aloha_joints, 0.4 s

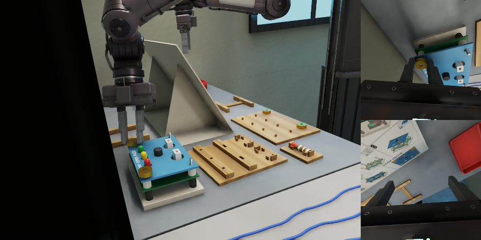R joints 0 -7 -9 107 -22 -108 31, 430 -112 212, 0 0 -100, 0 -100 0, 110. L joints 39 35 -47 51 -63 -54 -10, 521 409 80, -1 35 -94, -100 0 1, 24. Torso joints 931. Base. Camera 334 938 322, 13 -93 -36, -99 -10 -9
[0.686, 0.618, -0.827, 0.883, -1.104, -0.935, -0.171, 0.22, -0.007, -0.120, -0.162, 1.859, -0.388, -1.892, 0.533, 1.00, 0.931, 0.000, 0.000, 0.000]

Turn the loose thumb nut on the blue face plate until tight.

[0.657, 0.924, -1.140, 1.256, -0.770, -0.596, -0.938, 0.00, -0.004, -0.120, -0.161, 1.855, -0.388, -1.891, 0.532, 1.00, 0.931, 0.000, 0.000, 0.000]
